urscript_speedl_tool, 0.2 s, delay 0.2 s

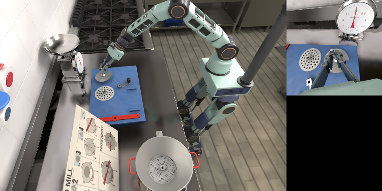R -263 792 889, -62 73 -27, -43 -3 90, 12. Base. Camera 881, 1 77 64, 100 -1 0

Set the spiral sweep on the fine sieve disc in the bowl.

speedl(in_tool([0.043, 0.002, -0.047, 0.00, 0.00, 0.00]), a=5)
rq_move(254)
set_base([0.000, 0.000, 0.00])
